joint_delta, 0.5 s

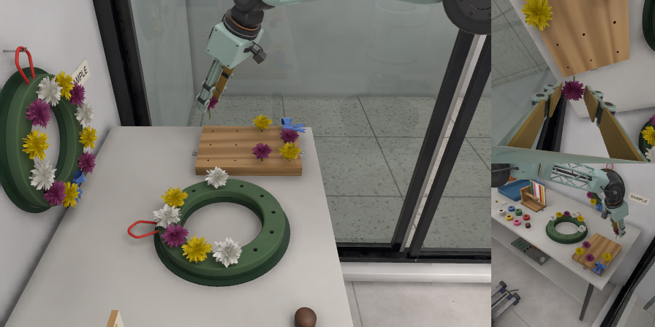R joints 42 58 48 8 50 -18, 934 -762 125, 39 -20 -90, 47 88 0, 53. Torso joints 55. Base. Camera 812 238 655, 2 -80 -61, -100 -2 -1

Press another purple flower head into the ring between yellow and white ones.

R487459586599499255499 B500500500
